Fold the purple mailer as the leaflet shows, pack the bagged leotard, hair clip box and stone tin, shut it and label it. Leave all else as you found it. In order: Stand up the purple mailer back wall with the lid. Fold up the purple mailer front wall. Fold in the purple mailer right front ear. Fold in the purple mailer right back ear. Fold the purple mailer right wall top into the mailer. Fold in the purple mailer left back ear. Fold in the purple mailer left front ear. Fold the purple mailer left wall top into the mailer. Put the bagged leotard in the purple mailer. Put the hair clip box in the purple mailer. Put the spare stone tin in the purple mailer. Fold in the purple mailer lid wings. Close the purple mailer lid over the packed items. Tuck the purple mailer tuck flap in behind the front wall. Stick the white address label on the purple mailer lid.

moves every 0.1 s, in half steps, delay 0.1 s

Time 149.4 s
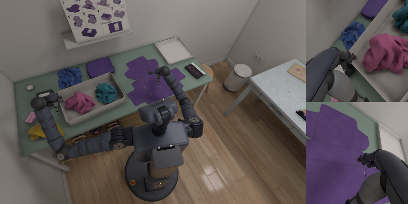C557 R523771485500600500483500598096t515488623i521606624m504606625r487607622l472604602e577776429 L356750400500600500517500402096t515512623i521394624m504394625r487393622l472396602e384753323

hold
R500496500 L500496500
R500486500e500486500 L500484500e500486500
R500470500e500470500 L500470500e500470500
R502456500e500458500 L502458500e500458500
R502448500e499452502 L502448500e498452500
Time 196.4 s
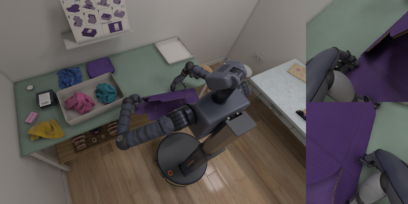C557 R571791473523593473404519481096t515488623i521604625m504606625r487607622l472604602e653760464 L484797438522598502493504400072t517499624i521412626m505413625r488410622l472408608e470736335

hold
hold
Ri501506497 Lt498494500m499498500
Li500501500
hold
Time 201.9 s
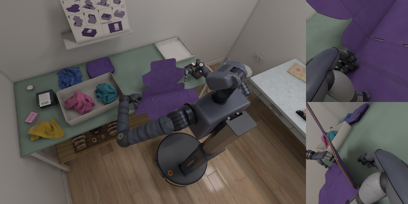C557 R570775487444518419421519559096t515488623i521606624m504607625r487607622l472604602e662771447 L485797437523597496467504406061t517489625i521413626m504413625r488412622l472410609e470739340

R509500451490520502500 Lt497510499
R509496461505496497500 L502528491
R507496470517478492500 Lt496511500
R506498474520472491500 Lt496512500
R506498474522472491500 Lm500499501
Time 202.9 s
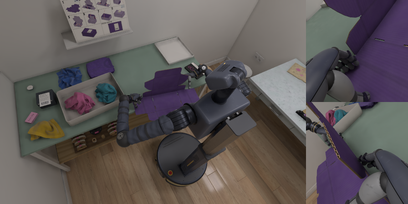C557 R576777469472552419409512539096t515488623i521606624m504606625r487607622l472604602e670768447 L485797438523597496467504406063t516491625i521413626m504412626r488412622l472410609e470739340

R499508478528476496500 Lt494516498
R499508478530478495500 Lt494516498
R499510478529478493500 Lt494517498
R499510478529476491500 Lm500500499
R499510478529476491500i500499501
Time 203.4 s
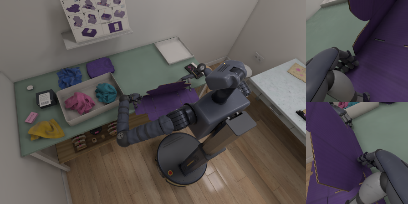C557 R578779464489571431403508523096t515488623i521606624m504606625r487607622l472604602e670765451 L485797438523597496467504406065t516492625i521413626m504412625r488412622l472410609e470739340

R499512478531478491500 Lm500501500
R497512480530480489500
R493514481528480487500i500499500 Lt494516497
R489514486528478487500
R485514489528478487500
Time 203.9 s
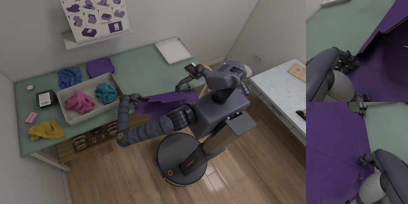C557 R578783460509588453401513506096t515488623i521602625m504606625r487607622l472604602e667763456 L485797438523597496467504406066t515493624i521413626m504412625r488412622l472410609e470739340

R487516489522484489500i500503499 Lt494514498
R490524486513490493500i499505498 Lt495511498
R496530484507494494500i499506498 L498528490t495510498
R497536480504494493500i500506498 Lt496508498
R497540478504492489500i501506498 Lt496507499
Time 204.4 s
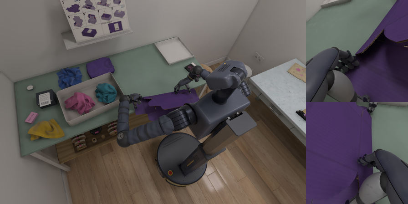C557 R577785459513594467401514501096t515488623i519605624m504606625r487607622l472604602e666763457 L485797438523597498467505406068t514496622i521413626m504413625r488412621l472410609e470739340

R496546476503492487500 Lt496507499
R495530489i501500500 Lm499499501
R500520492500496492500i501498501
Ri502497501 Lt498504500
hold
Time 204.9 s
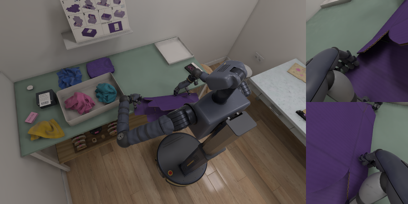C557 R577789457515594470401515498096t515488623i520611622m504606625r487607622l472604602e666764456 L485797437523597497467505406071t513498621i521413626m505413625r488412622l472410609e470739339

Ri502495502
Ri502494503 Lt499503500
Ri502493503
Ri502492503 Lt499502501m498498502
Ri502492503
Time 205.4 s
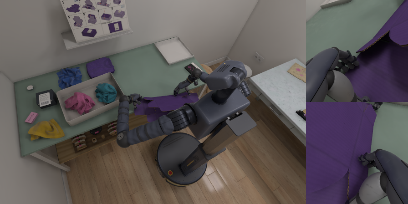C557 R577789456515594470401515499096t515488623i521609623m504606625r487607622l472604602e666764456 L485797437523597497467505406070t514498622i521413626m505413625r488412622l472410609e470739339

Ri502491503 Lt500501501
Rm501501501
Ri502490503 Lt500501500
Ri502489504 Lt500500501m497498501
Rm500501501
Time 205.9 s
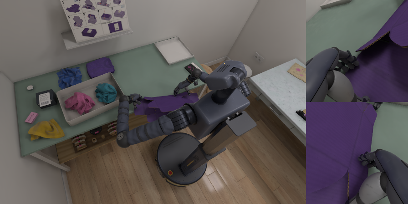C557 R577789457515594470401516499096t515488623i521609623m504606625r487607622l472604602e666764456 L485797437523597498466506406070t514497622i521413626m504412626r488412622l472410609e470739339

Ri502488504 Lt501499501
Rm500502501 Lt501499501
Ri501489503m500502500 Lt501499500
Lt500498500
Ri500488503 Lt500498500m499501500
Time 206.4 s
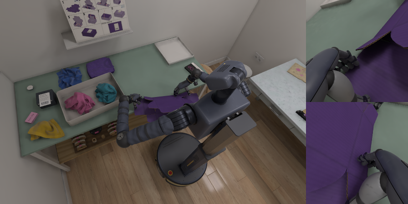C557 R577789456516594470401516498096t515488623i522607624m504607626r487607622l472604602e666764456 L485797437523597497466505406069t515496623i521413626m503411626r488412622l472410609e470739339

Lt500497500
Rm500499499 Lt500497500
Lt500497501m499503501
Ri500487503 Lt500496501
hold
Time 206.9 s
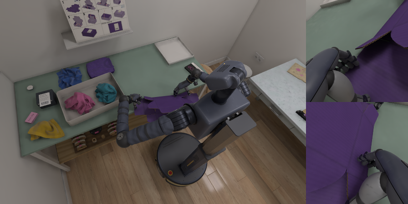C557 R576789456516594470401516498096t515488623i522607623m504606625r487607622l472604602e666764456 L485797437523597497466505406069t515495624i521413626m504410625r488412622l472410609e470739339

Ri500485504 Lt500495500m499504500
Ri499484504
Lt500494501
Lt500494501m499505500
hold
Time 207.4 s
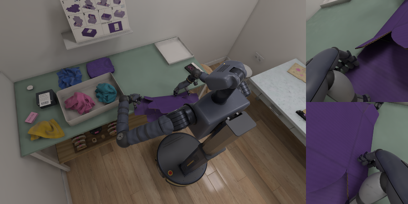C557 R576789456516594470401516498096t515488623i521607624m504606625r487607622l472604602e666764456 L485797437523597497467504406068t515495624i521413626m504411625r488412622l472410609e470739340

Lt500493501
hold
Lm500505501
Lt499493501
Lt499492501
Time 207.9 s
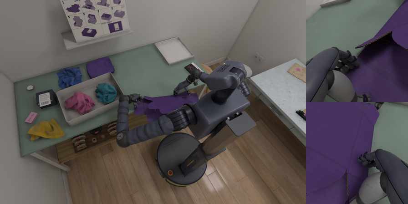C557 R576789456516594470401516498096t515488623i521606624m504606625r487607622l472604602e666764456 L484797437523597497467504406068t516495624i521413626m504412626r488412622l472410609e470739340

Lm500505500
Lt499492500
hold
R503504505496502493500
R504484516490506494500 Lt498492500
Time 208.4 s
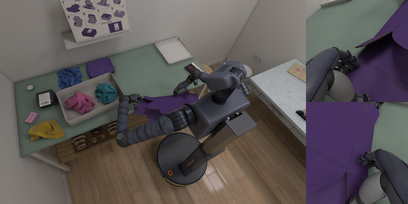C557 R577789456516594469401516499096t515488623i521601625m504606625r487607622l472604602e666764456 L484797437523597496467504406067t516495624i521413626m504413625r488412622l472410609e470739340

R505470521483510498500 Lm499504500
R505472521478514503500i500496501
R506480517473518508500
R506486515472520511500i501500500
R502488518470520511500i501502499 Lt498491501
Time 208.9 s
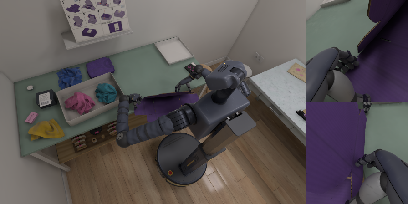C557 R579782460504584447401511511096t515488623i521592627m504606625r487607622l472604602e669763455 L485797437523597496467504406067t515495624i521413626m504413625r488412622l472410609e470739340

R496490526469518509500
R492490529469520507500i500508499
R490490529469522507500i500508499 Lt498491500m500502500
R492492529471522507500i500509498
R496492528473524506500
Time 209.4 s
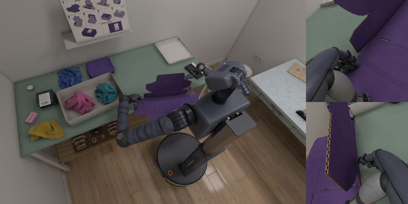C557 R577778466487568428404509526096t515488623i521602625m504606625r487607622l472604602e670765452 L484797437522597496467504406066t515494625i521413626m504413625r488412622l472410609e470738340

R498494527473526506500
R498498533470524505500 Lt497491500
R497502538470524503500i500501500 Lm500502500
R499502541470524505500
R504500544471524507500 Lm500501500
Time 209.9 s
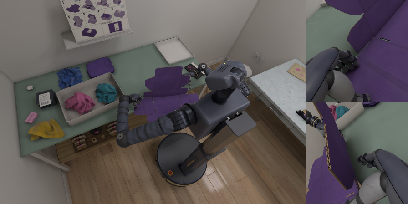C557 R577776474466545418411513544096t515488623i521605625m504606625r487607622l472604602e670767449 L484797437523597496467504406066t515494624i521413626m504413625r488412622l472410609e470738340

R511500547473524508500
R509500539479518507500
R503500520491508504500 Lt497492500
Lm500501501
hold
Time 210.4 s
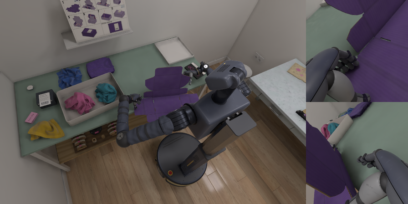C557 R579775481453531417417516553096t515488623i521604625m504606625r487607622l472604602e670768447 L484797437522597496467504406066t515494624i521413626m504413625r488412622l472410609e470738340

hold
R538504514
R580504524
R592502513500508500500 Lt496492500m499501501
R582504491502514500500e565492444
R569506461506522499500 Lm499500501
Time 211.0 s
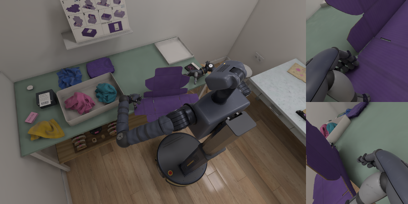C557 R595776483450531419419515556096t515488623i521604625m504606625r487607622l472604602e682765440 L484797437523597496467504406066t515494624i521413626m504413625r488412622l472410609e470738339

R560508439508530498500
R552510426510532500500
R543512422508528500500 Lm500499501
R517520416507516503500
R487524411505506503500
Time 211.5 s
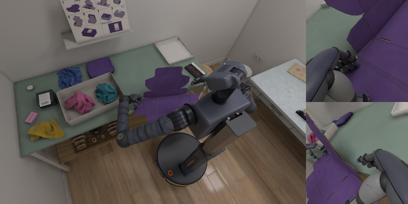C557 R609779463431538439437509577096t515488623i521604625m504606625r487607622l472604602e697762406 L485797437523597497467504406066t515494624i521413626m504413625r488412622l472410609e470738339

R460522417508500498500
R443516431510498491500 Lm500499500
R421512453514496482500e482514494
R404506469517496475500e469530524
R398502479518500471500e452542534
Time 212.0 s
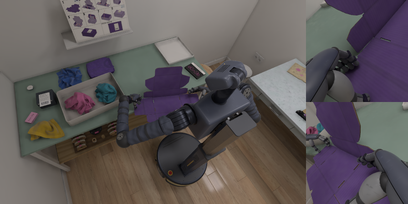C557 R595783447435549442436507577096t515488623i521604625m504606625r487607622l472604602e692765397 L484797436522597496467504406066t515493624i521413626m504412625r488412622l472410609e470738339

R405504479518504471500e434552524
R416506483518510471500e417554505 Lm500499501
R427508486515516470500
R432510489514518470500 Lt496493501
R432510489514518470500e403534500
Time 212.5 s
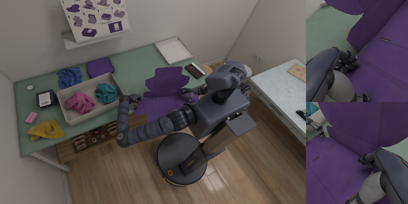C557 R573785442447573456445511583096t515488623i521604625m504606625r487607622l472604602e670778399 L484797437522597496467504406066t515494624i521413626m504413625r488412622l472410609e470738339

R432510489514518470500e413528525
R434510491513518468500e420522544
R444512497513516468500e422516551
R455514500511512467500e423510549
R461516501509512467500e418506536
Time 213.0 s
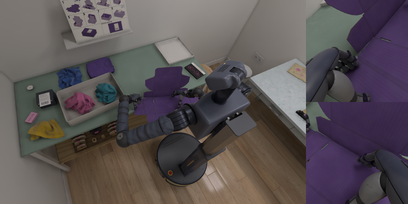C557 R558788439465589473463514592096t515488623i521604625m504606625r487607622l472604602e647783409 L484797437522597496467504406066t515493625i521413626m504413625r488412622l472410609e470738340

R462516503509512467500
R461516501509512467500
R459516501508512465500e418490528 Lt496494499m500498500
R459516501508512465500e422484545
R462514503507510470500e431480547
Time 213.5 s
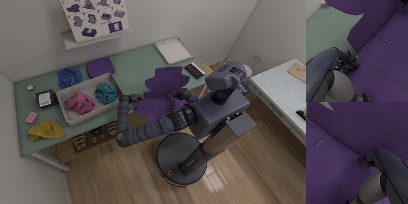C557 R549792439492598483478515597096t515488623i521604625m504606625r487607622l472604602e625782416 L484797436522597496467504406066t515493625i521413626m504412625r488412622l472410609e470738340

R471512507504506481500e457486535 Lm500498501
R480510513e482492527
R487510513e497496521
R492508510 Lt496495500
hold
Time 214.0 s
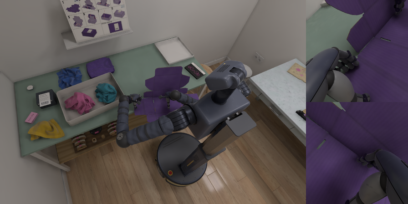C557 R544794441503599486484514598096t515488623i521604625m504606625r487607622l472604602e619779423 L484797437523597496467504406066t515494624i521413626m504412625r488412622l472410609e470738339

R497502503
L497502503500500500500
hold
Lt499499501
Lt502503501m500499501
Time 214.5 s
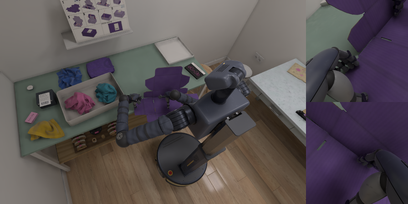C557 R543795442503599486484515598096t515488623i521604625m504606625r487607622l472604602e619779423 L484797437522597496467504406063t512490624i521413626m504412626r488412622l472410609e469738339

Lt503504500
Lt504505500m500501500
R499502502 L500510498t503505500m500502499
R499504504502500500500e504498516 L501514498t502503500
R499502504e504496524 L501516498t502503500
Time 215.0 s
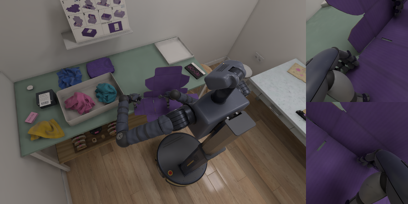C557 R543795442503599486484515598096t515488623i521604625m504606625r487607622l472604602e619779424 L484797437522597497467504406065t515493625i521413626m504412626r488412622l472410609e470738340

R497502507e504496524 Lt501504500
R496502511500496500500e504496526
R496500517500492500500e507494531 Lt501503500
R496500526500488500500m500501500e509490539
R495500530500486500500m500502500e510490541
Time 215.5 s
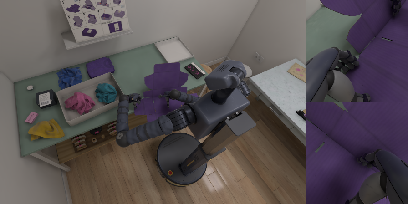C557 R543795446503599487479513597096t515488623i521604625m504604625r487607622l472604602e620777432 L484797437522598496467504406066t516493624i521413626m504413625r488412622l472410609e470738340

R493502532498486500500 Lt500504500
R492502535498484500500m499503500
R492502537500482500500 Lm500499501
R490502537500484500500 Lt498504500
R490502535500484500500 Lt497504500
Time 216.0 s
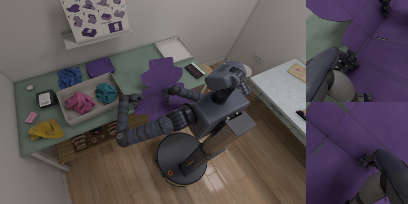C557 R542795454505599487466514593096t515488623i521604625m504605626r488606622l472604602e622775440 L484797437522597497468504406066t518493624i521413626m504413625r488412622l472410609e470739340

R489502531500486500500m500504500 Lt496504500
R490502527500488500500 Lt495504500
R491502523500490500500 Lt494504500
R493502516500494500500 Lt493503499m500499500
Rm499504499
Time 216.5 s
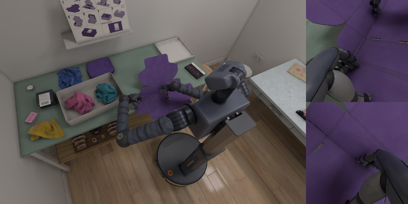C557 R539795461506599488455513588096t515488623i521604625m505606626r487607622l472604602e623773444 L484797437522597497468504405067t518495625i521413626m504412625r488412622l472410609e470739340

Lt493503499
Rm499504498 Lt492502500
L499514496
L499496496t491502500m500500501
Rm499504499 L499476496500500500500t491505499i500497500m500497501r500497500l500497499
R492502502500504500500 L499470502502490500500t498504499
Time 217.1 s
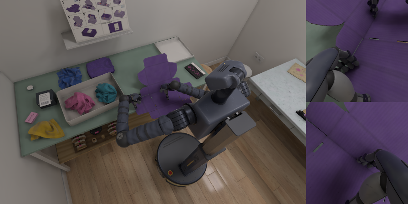C557 R539795461506599488455513588096t515488623i521604625m504608625r488607622l472604602e623773444 L484796437522597496468503405069t511496624i521413626m504411626r488412622l472410609e469737339

R488500503500508500500 L501482506500478502500t504503500i500495500m500496500r500496500l500496498
R484500512m500500501 L506494507499472502500t506501501r500497500l500497499
R485500524500500500500m501498501 L504498507501470504500t504501501i500497500m500497500r500497500l500497499
R486500530500496500500 L504500507501470504500t502502500i500497500m500497499r500496500l500495498
R488502527498496500500m501499500 L506500507500470502500t501503500i500496500m500496500r500496500l500496498
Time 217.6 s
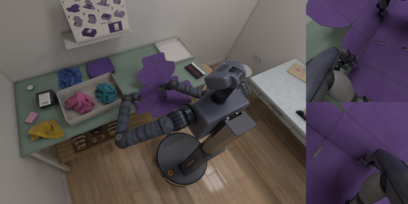C557 R535795465506599488457513589096t515488623i521604625m504607625r488607622l472604602e619772446 L485793439520598501492503400080t515500625i521406626m504406626r487405622l472405607e469735336

R491502521 L506500507500470502500t500505500i500495500m500496500r500496500l500496498
R493500512500498500500 L504500507501472504500i500497500r500497500
R500498500 L501500506500480502500
R505496488
R505496488 L502500500
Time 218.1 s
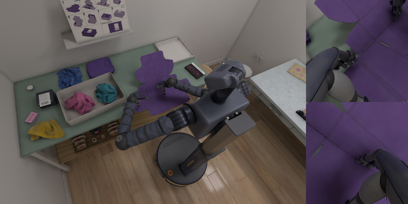C557 R534795468506599488455514588096t515488623i521604625m504606625r488607622l472604602e619771446 L485793440518598506512504401089t515505625i521401626m504402626r487401622l473403606e470736335

R503498495
hold
hold
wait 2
R504498499
R506498499
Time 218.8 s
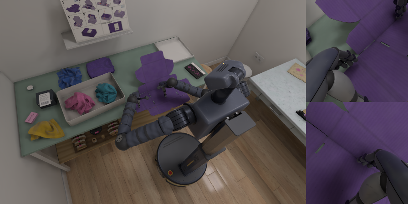C557 R535794467506599488456514588096t515488623i521604625m504606625r488607622l472604602e619771446 L485793440518598506512504401089t515505625i521401626m504402626r487401622l472402606e470736335

hold
hold
hold
R524490488496496507500e530504505 L502506501500500502500r500502500l500501500
R547480483491492514500e564506518 L502514501t501492502i500504501m500501500r500503500
R554482495486488520500e584502525 L504524501499500502500t500498500i500503500m500502500
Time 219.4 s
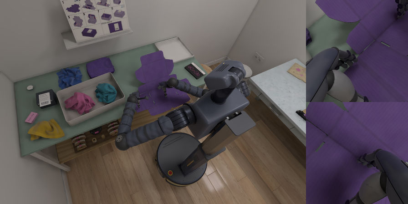C557 R538793465503599486453514587096t515488623i521604625m504606625r488607622l472604602e626772448 L485794440517598506512504401088t515505625i521402626m504402626r487402622l473405607e470737335

R547488509481486525500e587502519 L504528501t500494501i500503501
R541490517480486527500e587502504 L500534500t500483501i500508501m501504500l499497499
R541490519480486529500 L498534499t500502500i500498500m501500500
R540490519480484529500 L499538496t500488501i500503500m500502500
R538492522478484528500 Lt500475501i500508500m500506500
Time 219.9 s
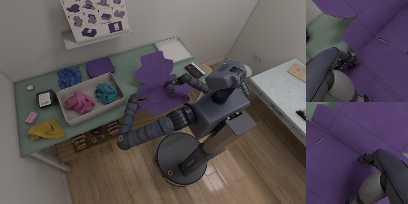C557 R551789467482593469439514578096t515488623i521604625m504606625r488607622l472604602e649772449 L486797441516599505512503401083t516503625i521406627m505405625r487404622l472404607e471739336

R541492527478486528500 Lt501466499i499514500m500507500
R549494532478486528500 Lt501467500
R561494539477486526500 Lt500471500i500503500
R569494549475486526500 Lt500477500i500498500m499505501
R574494554475486526500 Lt499484500i500494500m499503501
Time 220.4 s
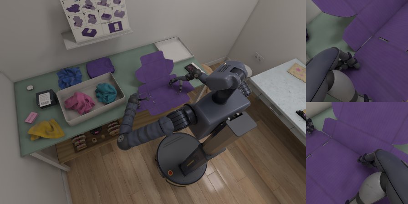C557 R567785475464576445424510564096t515488623i521604625m504606625r488607622l472604602e670767448 L486797440516599504512502401073t516501625i520419627m505406624r487404622l472404606e471739336

R574494554475488524500e542486494 Lt499488500i500492499m499502501
R571494555473494525500 Lt499491500i500493499m499500501
R569496558470498521500 Lt499492500i500494499
R568496562468502520500 Lt499494501m499498501
R562498563467506518500 Lt499494501i500497500
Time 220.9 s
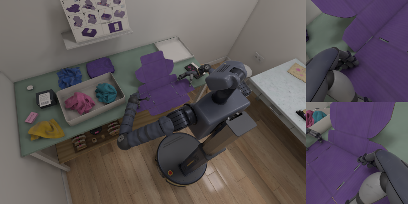C557 R586783488454553429419508559096t515488623i521604625m504606625r488607622l472604602e677764448 L486798441515599505512503401080t516504624i520409626m505408624r487404622l472404606e471739336

R543496570469508516500 Lt499495501
R518494578469510516500 Li500498500
R486494590468512514500 Lt500496501m500496501
R460494594469512509500
R434498579473510506500
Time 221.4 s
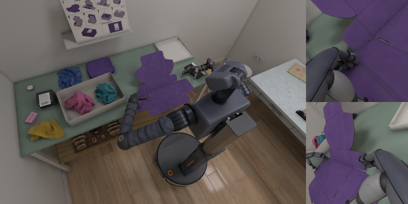C557 R592780508441522423423513563096t515488623i521604625m504606625r488607622l472604602e664762459 L486798441515599505512503401082t516504624i521406626m504409624r487404622l472404606e471739336

R417506557477508506500
R403510523482506504500
R398510493488502503500
R398510469
R404504457498496499500
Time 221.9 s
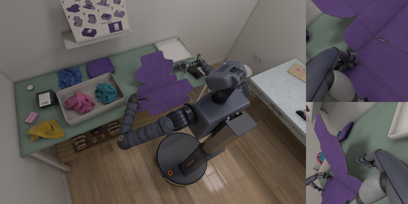C557 R568780516437506423425520563096t515488623i521604625m504606625r488607622l472604602e645761465 L486798441515599505512503401082t516505624i521406626m505409624r487404622l472404606e471739336

R431494453501490498500 Li500499500
R463482455505484497500
R492476459509478494500
R512472462513474493500e523488511 Lt499496500
R517480469519472492500
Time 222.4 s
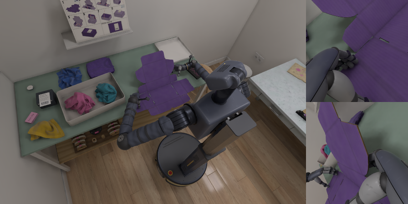C557 R559775502451513414416520551096t515488623i521604625m504606625r488607622l472604602e644762464 L486798441515599505512503401083t516505624i521405626m505409624r487404622l472404606e471739336

R516492474521470493500
R513498478523472494500
R509502479525474494500
R508506480527474494500
R506504480528474496500i500502499e508484515
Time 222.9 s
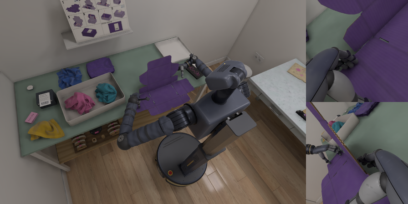C557 R564774495473533410407516534096t515488623i521605625m504606625r488607622l472604602e646758468 L486798441515599505512503401082t516504624i521405626m505409624r487404622l472404606e471739336

R504506481528476497500e511484514
R504508481529476499500
R504510483529476499500i500503499
R502510483527478500500i500504499
R500508490516486500500i500504499
